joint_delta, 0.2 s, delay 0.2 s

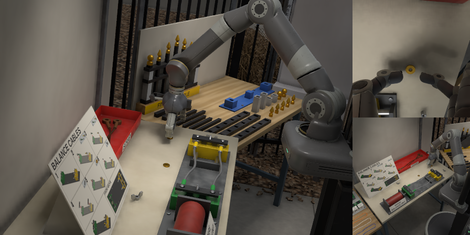R joints 37 42 13 99 -29 46 70, 562 -266 867, 0 -3 -100, -10 -99 3, 34, tips 0 -29 158, 30 122 160, 0 28 160, -30 125 157. Torso joints 775. Camera 548 1756 1751, 0 -93 -38, -99 -5 13

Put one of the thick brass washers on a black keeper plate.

R494522492500503473513490t500504499i500504496m500492500r500500500
